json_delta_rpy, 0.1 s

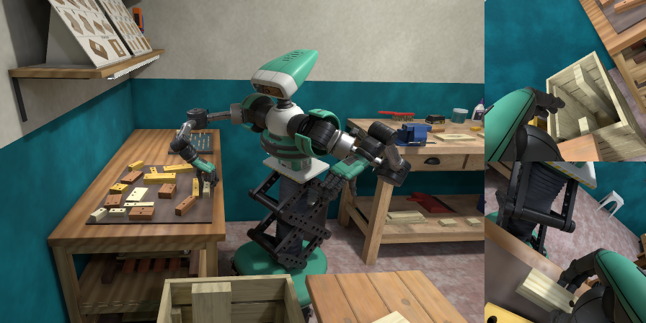R 435 -71 34, -1 0 -100, -85 53 1, 24, tips 15 27 125, 24 66 126, 6 66 126, -10 40 66, -21 39 60. L 294 494 200, 1 0 -100, -95 31 -2, 96, tips 15 12 123, 21 -106 124, 4 -106 125, -13 -107 122, -28 -104 102. Base. Camera 1024 1011 649, -54 -75 -38, -82 57 3

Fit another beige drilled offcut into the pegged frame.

{"right": {"grip": 0.10, "thumb": {"thumb_x": 0.5, "thumb_y": 3.7, "thumb_z": -1.7}, "middle": {"middle_x": 0.0, "middle_y": -0.1, "middle_z": -1.1}, "ring": {"ring_x": 0.0, "ring_y": -0.1, "ring_z": -0.9}}}
